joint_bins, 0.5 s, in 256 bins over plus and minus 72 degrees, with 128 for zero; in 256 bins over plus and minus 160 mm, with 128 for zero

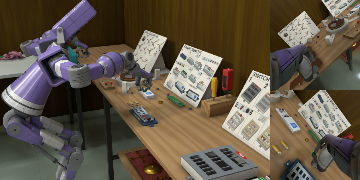R joints 147 82 -106 118 73 -63 20, 513 -347 106, 5 -18 -98, 96 28 -1, 2, tips 18 34 106, 19 57 108, 6 45 63, -10 42 56. L joints 135 130 -80 132 99 -71 -3, 291 442 127, -1 0 -100, -100 9 1, 5, tips 17 -32 107, 18 -61 108, 7 -44 74, -10 -40 66. Torso joints 293. Base. Camera 23 -1898 696, 25 91 -34, 96 -28 -3

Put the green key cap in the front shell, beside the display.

128 128 128 128 128 128 128 0 128 128 128 128 128 128 128 128 128 128 128 128 128 128 128 128 128 128 128 13 128 128 128 128 128 128 128 128 128 128 128 128 128 140 116 111
